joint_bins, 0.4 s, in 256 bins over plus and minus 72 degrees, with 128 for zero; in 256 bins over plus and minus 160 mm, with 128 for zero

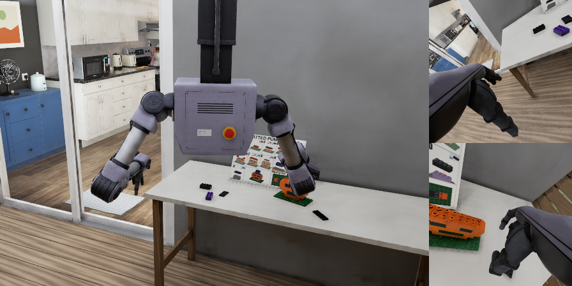R joints -1 25 98 -9 -80 67, 437 -499 142, 1 0 -100, 47 -88 0, 32, tips 15 14 111, 24 78 112, 5 43 74, -11 40 66, -27 38 59. L joints -31 29 129 12 -59 21, 330 350 148, 0 0 -100, -100 0 0, 96, tips 15 12 123, 26 -105 124, 5 -106 125, -16 -106 122, -40 -102 103. Torso joints 528. Base. Camera -1423 39 929, 95 -3 -30, -2 -100 2

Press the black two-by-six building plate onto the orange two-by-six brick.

110 138 125 130 132 159 67 128 131 128 128 125 128 128 128 128 128 128 128 128 128 128 128 128 128 128 128 128 255 128 128 128 128 128 128 128 128 128 128 128 128 128 128 128 128 128 128 128
